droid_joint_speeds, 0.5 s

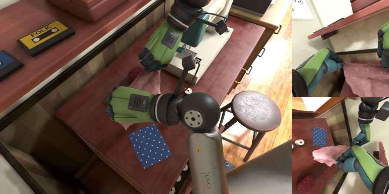R joints 96 41 -101 118 -104 45 153, 494 -46 262, 50 -7 -86, -14 98 -16, 0, tips 16 42 124, 22 52 126, 5 48 126, -13 47 121, -28 49 109. L joints 14 12 -32 131 -24 -83 57, 517 107 258, 54 -16 -83, -80 -39 -45, 0, tips 15 -50 124, 23 -58 127, 5 -50 126, -13 -47 121, -28 -49 110. Camera 335 288 648, 27 -48 -83, -89 -46 -2

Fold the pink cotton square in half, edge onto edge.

[0.00, 0.00, 0.00, 0.00, 0.00, 0.00, 0.00, 1.00, 0.000, 0.000, 0.000, 0.000, 0.000, 0.000, 0.000, 0.000, 0.000, 0.000, 0.000, 0.000, 0.000, 0.000, 0.000, 0.00, 0.00, 0.00, 0.00, 0.00, 0.00, 0.00, 1.00, 0.000, 0.000, 0.000, 0.000, 0.000, 0.000, 0.000, 0.000, 0.000, 0.000, 0.000, 0.000, 0.000, 0.000, 0.000]
